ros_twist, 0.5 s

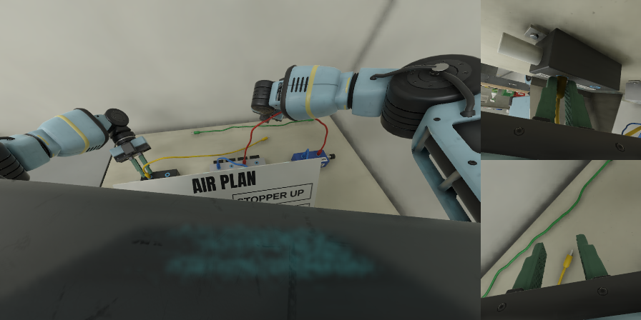R 622 -67 137, 58 -22 -79, -37 -93 -1, 41. L 355 378 64, -60 -54 -59, 66 -75 1, 12. Base. Head 6 55. Camera 96 7 573, 56 5 -82, 10 -100 0

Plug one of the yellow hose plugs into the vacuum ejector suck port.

right_twist: {linear: {x: 0.000, y: 0.000, z: 0.000}, angular: {x: 0.00, y: 0.00, z: 0.00}}
right_gripper: {position: 0.041}
left_twist: {linear: {x: 0.000, y: 0.000, z: -0.005}, angular: {x: 0.01, y: -0.01, z: 0.00}}
left_gripper: {position: 0.000}
cmd_vel: {linear: {x: 0.000, y: 0.000}, angular: {z: 0.000}}
head: {pan: 0.00, tilt: 0.00}
